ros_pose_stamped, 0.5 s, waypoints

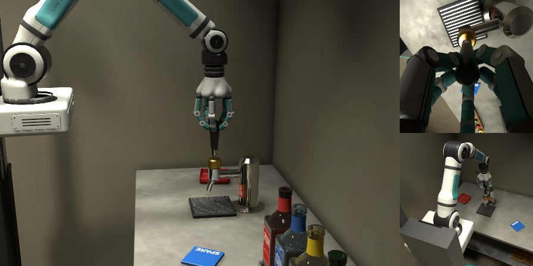R 588 -32 274, 0 0 -100, 24 -97 0, 28, tips 0 -21 147, 20 -9 146, 16 16 146, -10 19 147, -20 -5 146. Camera 264 -1392 623, 19 95 -26, 98 -20 0
pose: {position: {x: 0.5879, y: -0.0322, z: 0.2739}, orientation: {x: 0.993, y: 0.120, z: 0.001, w: 0.002}}
gripper: {position: 0.0276}
thumb: {thumb_x: 0.0000, thumb_y: -0.0206, thumb_z: 0.1468}
index: {index_x: 0.0199, index_y: -0.0093, index_z: 0.1462}
middle: {middle_x: 0.0161, middle_y: 0.0163, middle_z: 0.1464}
ring: {ring_x: -0.0102, ring_y: 0.0193, ring_z: 0.1466}
little: {little_x: -0.0200, little_y: -0.0047, little_z: 0.1456}

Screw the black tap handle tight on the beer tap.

pose: {position: {x: 0.5877, y: -0.0321, z: 0.2897}, orientation: {x: 0.993, y: 0.121, z: 0.001, w: 0.000}}
gripper: {position: 0.0380}
thumb: {thumb_x: 0.0000, thumb_y: -0.0279, thumb_z: 0.1462}
index: {index_x: 0.0265, index_y: -0.0108, index_z: 0.1458}
middle: {middle_x: 0.0187, middle_y: 0.0227, middle_z: 0.1461}
ring: {ring_x: -0.0151, ring_y: 0.0238, ring_z: 0.1461}
little: {little_x: -0.0267, little_y: -0.0077, little_z: 0.1456}
